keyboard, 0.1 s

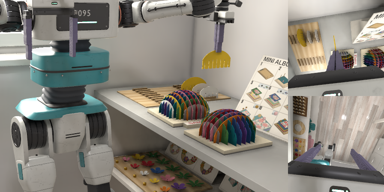R -267 247 1426, 0 100 0, -83 0 -56, 128. L 330 303 2043, 1 100 0, 49 0 -87, 1. Base. Camera 573, 1 25 97, 100 -4 0

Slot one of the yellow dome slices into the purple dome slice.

L> d1 f2 s23 x1
